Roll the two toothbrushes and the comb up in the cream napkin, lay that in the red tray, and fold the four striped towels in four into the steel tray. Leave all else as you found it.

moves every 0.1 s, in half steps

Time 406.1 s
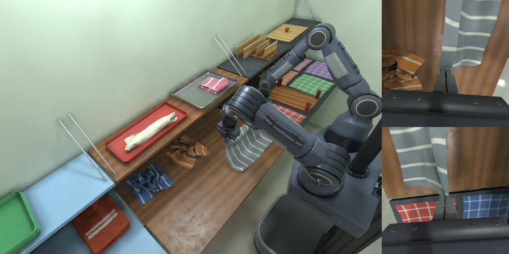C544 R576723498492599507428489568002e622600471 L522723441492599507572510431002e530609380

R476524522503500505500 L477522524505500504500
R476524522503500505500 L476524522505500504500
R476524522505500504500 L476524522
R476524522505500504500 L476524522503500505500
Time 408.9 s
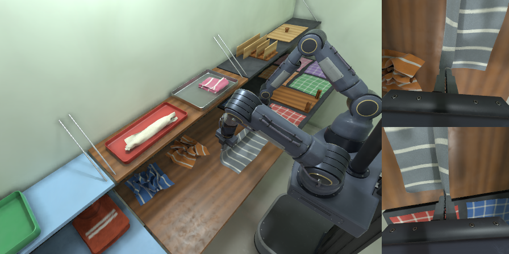C544 R576734493489599510430485570002e615606470 L520733439489599511570515430002e528614383

R526526470501504502500 L524528473
R526528470 L524528473503502501500
R525530472503502501500 L522530475504502502500
R525532472504502502500 L520530476502502503500
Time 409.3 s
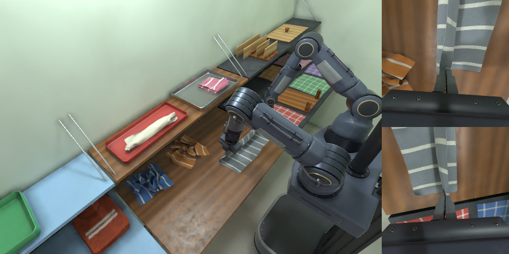C544 R580739488489599511431484571002e611607467 L523739435489599512569517429002e529614386

R524532473 L521534477502502503500
R523532476502502503500 L519534478
R521532480502502503500 L517532482502502503500
R518530484 L517530485
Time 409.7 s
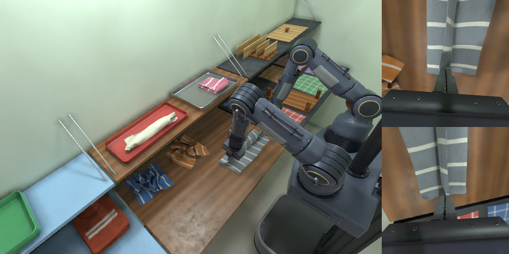C544 R585747483487598514433481572002e605612464 L527747430487598514567519429002e532616393

R515530486501500502500 L516528488
R513528487 L514528489
R511526488503500501500 L510526489501500502500
R509524492 L508526490
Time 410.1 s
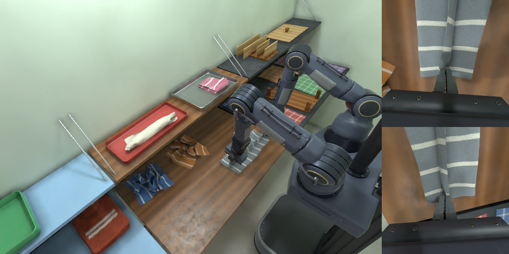C544 R587752481486598515433480571002e600617462 L530752428486598514567520429002e533619398

R507524493501500502500 L506524491503500501500
R505514497501500502500 L505514497503500501500
hold
R502500499
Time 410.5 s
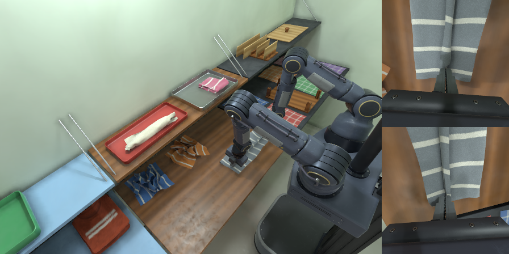C544 R588755480486598515433479571002e598620461 L530755427486598515567521429002e529623395

hold
hold
L504498495
R502500499500498500500 L507498493500498500500
L510500489
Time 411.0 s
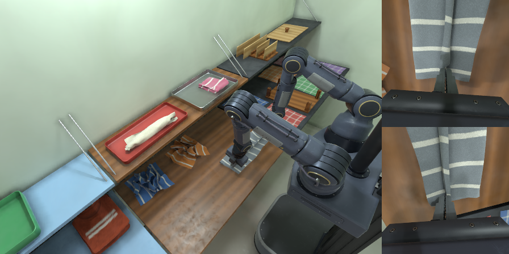C544 R588755480486598515432479571002e598620462 L531755427486598515568521429002e529623395

R502500499500498500500 L510500489500498500500
hold
L502498496
hold
hold
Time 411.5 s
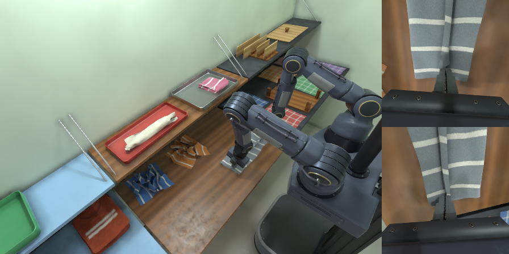C544 R588755480486598515432479570002e598620462 L532755426486598515568520430002e527624393

hold
R502500496500500500510 L505498497500500500510
R506498494497500499520 L507496493498500501520
R507498493 L509496492497500499500
R510496494499500498524 L511496491499500498521
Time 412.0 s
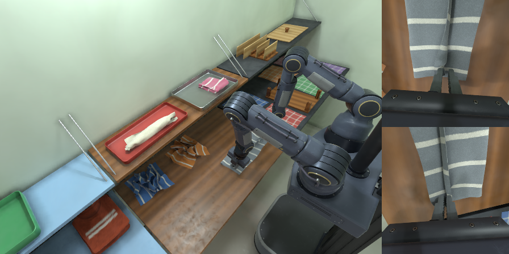C544 R588755479486598514432480570005e599619462 L532755425486598514568520430012e528623394

R511496491497500495500 L514498489497500495500
R510496489494500494503 L513498487493500493503
R511498491491500494500 L514498489490500492500
R514500489491500494504 L516498488491500494503
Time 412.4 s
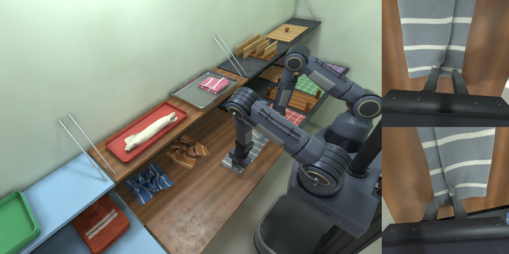C544 R590754477490599510431486571029e600618464 L535754422490599510569514429029e532621397

R514498489492500491500 L517498485493500493500e526490526
R513496487492498491500 L515498486493500493500e518492517
R511490488493500493500 L514490489493500493500e499494494
R513482490493500493500 L514482489493500493500
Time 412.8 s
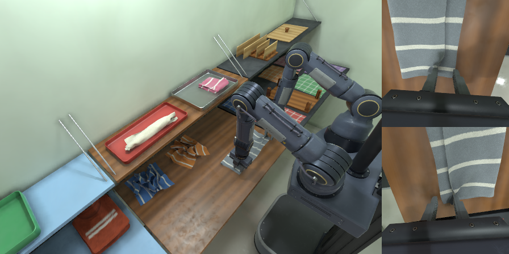C544 R593754475496600504430494571033e603617468 L537754420495600505570507428032e535619400

R510472489493500493500 L513472490493500493500
R506464491494500494503 L512466493493500493504
R501464494495506496500 L510464501495506496500
R494462499497510499504 L504462507497510499505
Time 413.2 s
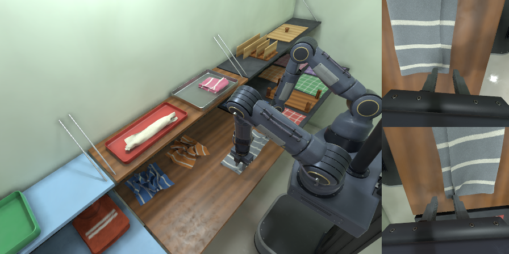C544 R594747474500600500431500572033e608612469 L540747419500600500569500428032e530616391

R487460501500512500500 L502460515500512500500
R482458504500514500503 L498458520500512500500
R475454509500514500500e517472485 L495454527500514500500
R471456511500512500500 L495456529500512500500
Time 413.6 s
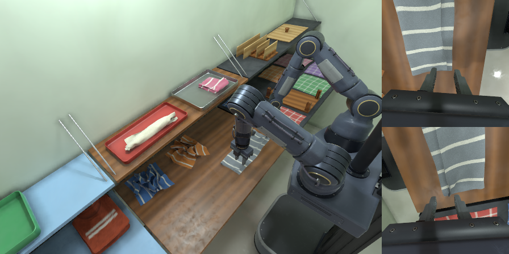C544 R591740474500600500437500578038e612605467 L539740422500600500563500422037e530612385

R481470507 L497470521500508500500
R492488503500502500500
hold
hold
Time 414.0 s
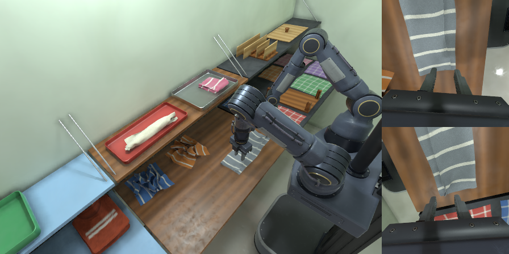C544 R587735476500600500441500580038e613603465 L538735426500600500559500419037e530611384

hold
hold
R503500498
R503502498
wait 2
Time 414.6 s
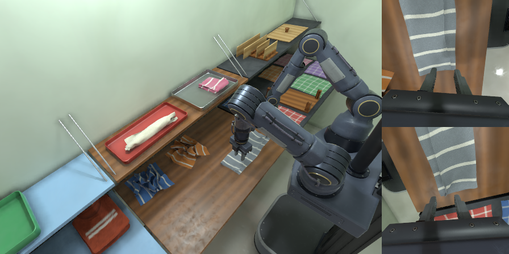C544 R588736476500600500441500580038e613603465 L538735426500600500559500419037e530611384

hold
R470514497496496498500 L499514524498494497500
R441528497494492494500 L494528551494490494500
R427536496493488493500 L492536559491488494500
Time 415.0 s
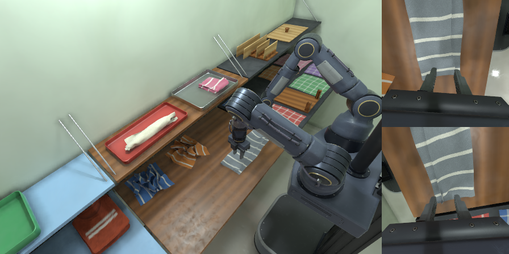C544 R580740475503600497438504578038e610608466 L537739433503600497563496422037e529616387

R436532495494488494500 L493532554494488494500
R445530495492488495500 L498532546494488494500
R453530496492488495500 L498530539494488494500
R464528499492488495500 L497528530494488494500
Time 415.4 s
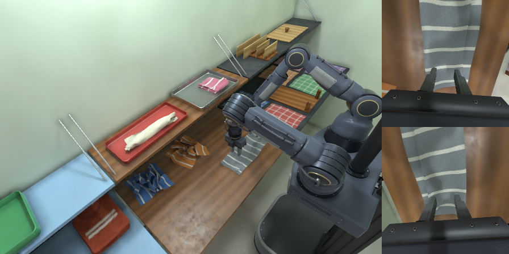C544 R568746475508599492431511572038e603619469 L537746442508599493569489428037e527626395

R474528500494488494500 L495526522494488494500
R484526501 L497526514
R491526501 L498526508
R497524502 L499526503500500500500
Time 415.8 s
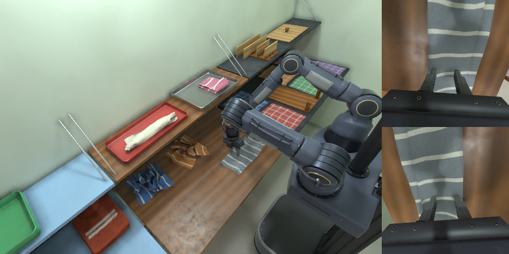C544 R565752475510599491429514569038e600627470 L536752445510599491572486432037e527634399

R497524502 L499524503
R497520502 L499520503
R498514501 L501512502
R502506496 L503506498
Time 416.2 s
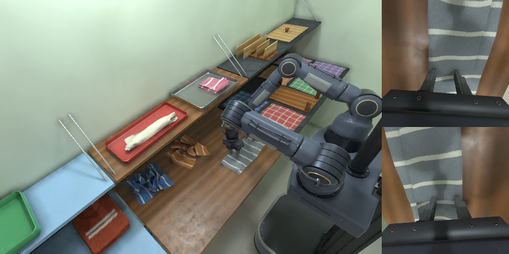C544 R564756476510599491429514569038e598631471 L536756445510599491572486432037e526637400

R506500494 L506500494
R513498490 L510498489
R516498488 L515498486
R517498485 L519498486
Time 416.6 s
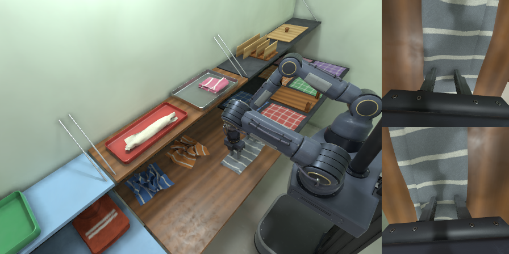C544 R566756474510599491429514569038e598630470 L538756443510599491572486432037e527636400

R517498485 L518498487
R515498486 L515498486
R513498490 L510498489
R507494493501500502500 L507492493501500502500
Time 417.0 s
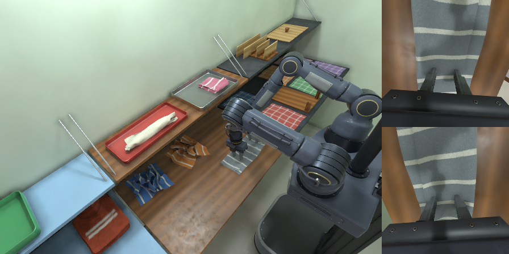C544 R569756471510599491429513569038e598628469 L540755441510599491572486432037e527635400

R507486496502500503500 L506486494503500505500
R503472498503500505500 L504474495503500505500
R504462500505500504500 L502464496505500504500
R504456500505500504500 L502456496505500504500
